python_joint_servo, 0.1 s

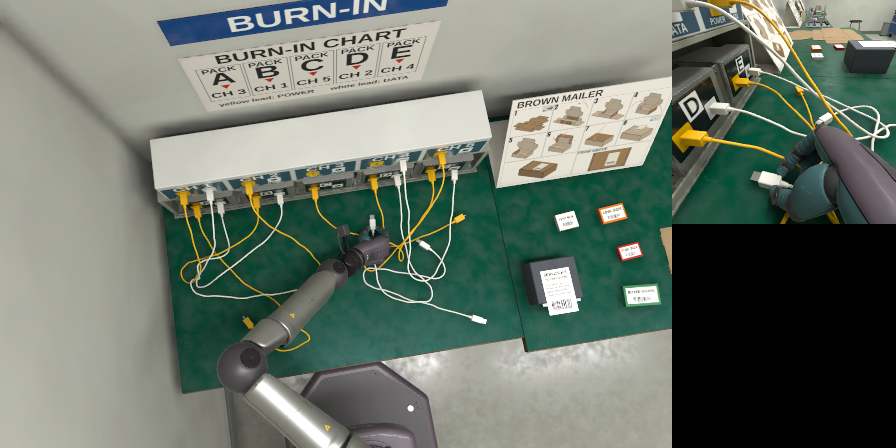R joints -39 85 -51 92 1 7 143, 625 -122 17, 60 -10 -79, -16 -99 0, 3, tips 15 33 124, 16 59 125, 7 44 63, -10 42 57, -22 41 52. Torso joints 699. Base. Camera 363 34 1581, 18 -4 -98, -17 -99 0
arm.servo_j([-0.684, 1.491, -0.892, 1.614, 0.017, 0.130, 2.504])
arm.gripper.move(0.003)
arm.move_thumb(0.015, 0.033, 0.124)
arm.move_index(0.016, 0.059, 0.125)
arm.move_middle(0.007, 0.044, 0.063)
arm.move_ring(-0.010, 0.042, 0.057)
arm.move_little(-0.022, 0.041, 0.052)
torso.move(0.699)
base.move(0.000, 0.000, 0.000)

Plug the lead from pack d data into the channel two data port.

arm.servo_j([-0.682, 1.492, -0.892, 1.610, 0.017, 0.131, 2.504])
arm.gripper.move(0.000)
arm.move_thumb(0.015, 0.035, 0.123)
arm.move_index(0.016, 0.057, 0.124)
arm.move_middle(0.007, 0.044, 0.069)
arm.move_ring(-0.010, 0.041, 0.061)
arm.move_little(-0.021, 0.040, 0.055)
